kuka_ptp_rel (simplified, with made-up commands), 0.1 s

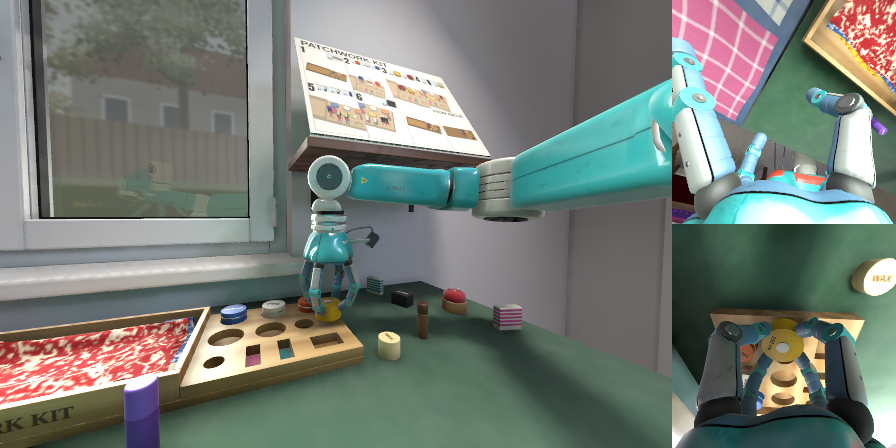R joints 69 61 -56 106 -97 95 116, 476 -272 836, 5 -3 -100, -51 86 -5, 39, tips 0 -26 122, 25 0 122, 0 26 123, -27 0 123. L joints 88 67 -58 108 -77 102 35, 441 250 968, 0 1 -100, 88 -47 0, 67, tips 0 40 124, 96 0 109, 0 -40 123, -96 0 109. Torso joints 328. Base. Head -36 2. Camera 152 -53 987, 81 -59 -4, -59 -81 0

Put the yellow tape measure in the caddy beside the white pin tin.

R: PTP_REL {A1 0.57, A2 -1.40, A3 -0.33, A4 -0.52, A5 -0.31, A6 0.27, A7 0.86}
R: GRIP(23.9)
L: GRIP(66.2)
